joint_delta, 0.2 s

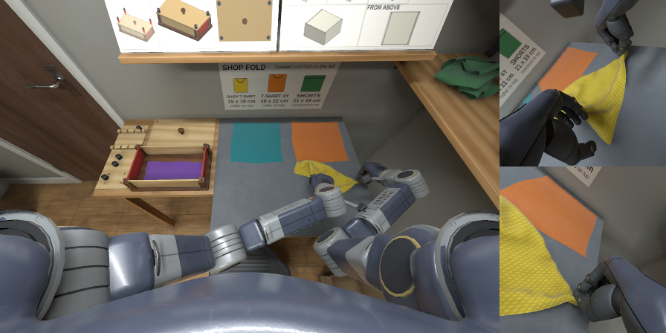R joints 26 15 29 79 22 -69 -53, 431 -468 32, 0 0 -100, 100 -9 0, 0, tips 15 45 121, 21 50 126, 4 48 126, -12 47 122, -28 49 109. L joints -67 36 -1 53 -30 -64 54, 363 -274 55, 2 0 -100, -93 37 -2, 35, tips 15 -22 125, 21 -72 126, 4 -72 125, -12 -72 122, -27 -74 109. Torso joints 660. Base. Head 0 60. Camera 99 -2 724, 50 0 -87, 0 -100 0

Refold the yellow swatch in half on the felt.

Rt505525486i498479489m501490494r500501500l500500500 L501535495421492545522501t500500500i500500500m500500500r500500500l500500500 B500500500
